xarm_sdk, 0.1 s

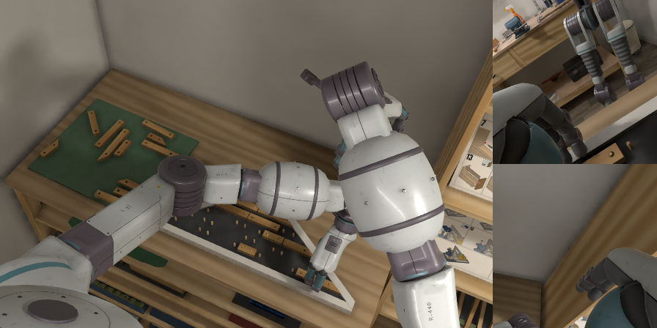R 716 60 568, 0 0 -100, 100 0 0, 119, tips 21 -14 152, 30 130 154, 6 130 155. L 678 58 53, -5 -1 -100, 91 42 -5, 22, tips 22 -36 153, 34 -78 155, 9 -78 155. Base. Camera 54 -342 1391, 41 48 -78, 78 -62 3
right.set_servo_cartesian([716.3, 60.3, 568.3, -180.0, -0.2, 90.0])
right.set_gripper_position(850)
right.move_thumb(21.3, -13.6, 151.9)
right.move_index(29.9, 129.6, 153.6)
right.move_middle(5.7, 130.3, 154.5)
left.set_servo_cartesian([678.2, 57.8, 53.1, -176.9, -0.8, 114.8])
left.set_gripper_position(157)
left.move_thumb(21.6, -36.0, 152.5)
left.move_index(33.9, -78.3, 154.9)
left.move_middle(9.2, -78.4, 154.7)
base.move(0.0, 0.0, 0.0)

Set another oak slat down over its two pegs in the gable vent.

right.set_servo_cartesian([716.1, 60.3, 568.6, -180.0, -0.2, 90.0])
left.set_servo_cartesian([677.7, 59.1, 69.1, -176.9, -0.8, 114.8])
left.set_gripper_position(177)
left.move_thumb(21.7, -35.8, 152.7)
left.move_index(33.9, -81.3, 154.9)
left.move_middle(9.2, -81.4, 154.8)
